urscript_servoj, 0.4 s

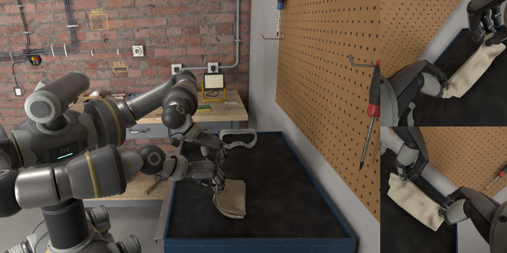R joints 125 6 -92 81 69 -31 37, 697 241 85, 18 40 -90, 51 74 43, 0, tips 15 39 101, 17 50 105, 3 48 105, -11 44 102, -24 46 92. L joints -9 118 45 126 64 -89 95, 613 334 83, 6 17 -98, -76 -63 -16, 0, tips 15 -39 102, 19 -50 105, 4 -47 104, -11 -43 102, -23 -45 92. Torso joints 147. Camera 1143 -222 508, -71 61 -36, 67 74 -5
servoj([2.1867, 0.0990, -1.6088, 1.4200, 1.2011, -0.5367, 0.6473]) # right
rq_move(255) # right
set_thumb([0.015, 0.039, 0.101]) # right
set_index([0.017, 0.050, 0.105]) # right
set_middle([0.003, 0.048, 0.105]) # right
set_ring([-0.011, 0.044, 0.102]) # right
set_little([-0.024, 0.046, 0.092]) # right
servoj([-0.1639, 2.0599, 0.7839, 2.1949, 1.1240, -1.5546, 1.6611]) # left
rq_move(255) # left
set_thumb([0.015, -0.039, 0.102]) # left
set_index([0.019, -0.050, 0.105]) # left
set_middle([0.004, -0.047, 0.104]) # left
set_ring([-0.011, -0.043, 0.102]) # left
set_little([-0.023, -0.045, 0.092]) # left
set_torso([0.147])

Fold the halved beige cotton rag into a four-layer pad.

servoj([2.1674, 0.2089, -1.6508, 1.5989, 1.2652, -0.5682, 0.6110]) # right
rq_move(253) # right
set_thumb([0.015, 0.051, 0.096]) # right
set_index([0.017, 0.038, 0.100]) # right
set_middle([0.003, 0.042, 0.102]) # right
set_little([-0.023, 0.046, 0.092]) # right
servoj([-0.2272, 2.1211, 0.7760, 2.3225, 1.1801, -1.6040, 1.8464]) # left
rq_move(254) # left
set_thumb([0.015, -0.052, 0.095]) # left
set_index([0.017, -0.037, 0.100]) # left
set_middle([0.004, -0.043, 0.102]) # left
set_little([-0.023, -0.046, 0.092]) # left
